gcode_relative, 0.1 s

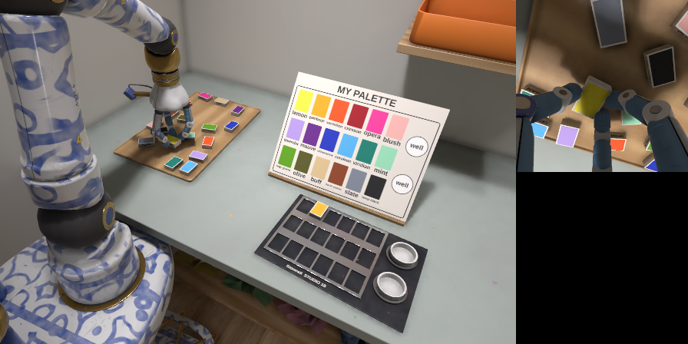R 410 45 41, 1 0 -100, 99 -15 1, 22, tips 0 -32 147, 11 6 147, -11 6 147. Base. Camera -199 -407 540, 72 26 -64, 37 -93 4

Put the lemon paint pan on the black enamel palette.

G91 G1 X0.0 Y0.0 Z-2.1 A0.0 B0.0 C0.0 S7.3
